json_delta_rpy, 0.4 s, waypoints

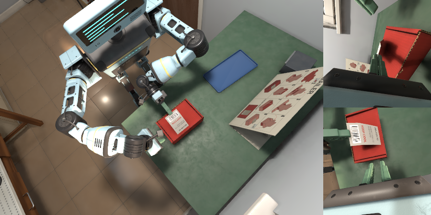R 612 -130 162, -2 43 -90, 100 4 0, 19. L 532 -15 144, 94 3 -35, -35 -1 -94, 0. Base. Camera 797 -93 966, -36 7 -93, 58 80 -16

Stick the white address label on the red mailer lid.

{"right": {"position": {"x": -5.1, "y": 81.2, "z": -14.2}, "rotation": {"roll": 0.0, "pitch": 0.0, "yaw": -0.6}}, "left": {"position": {"x": -12.4, "y": -0.1, "z": -36.7}, "rotation": {"roll": -0.1, "pitch": 0.1, "yaw": 0.0}}}
